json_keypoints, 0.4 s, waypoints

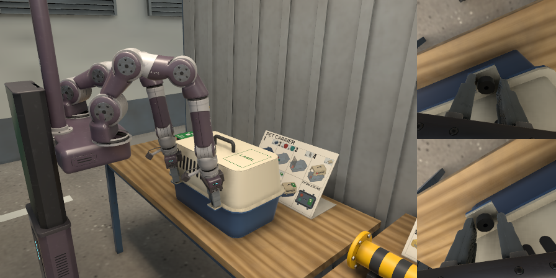R 363 -363 167, 22 5 -97, 28 95 11, 33. L 354 -103 166, 20 1 -98, 53 84 12, 33. Base. Camera -288 -1182 780, 57 75 -33, 80 -61 0
{"right": {"points": [336.4, -368.7, 283.8, 355.4, -388.3, 164.0, 370.1, -338.2, 169.7]}, "left": {"points": [330.0, -104.4, 283.1, 368.2, -80.9, 168.7, 340.4, -125.4, 162.5]}, "base": [0.0, 0.0, 0.000]}

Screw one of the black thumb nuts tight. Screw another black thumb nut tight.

{"right": {"points": [337.1, -368.1, 284.2, 371.4, -386.6, 167.8, 350.4, -338.5, 165.8]}, "left": {"points": [330.6, -104.2, 282.7, 350.7, -76.9, 164.6, 358.3, -129.1, 165.6]}, "base": [-0.1, 0.0, 0.000]}
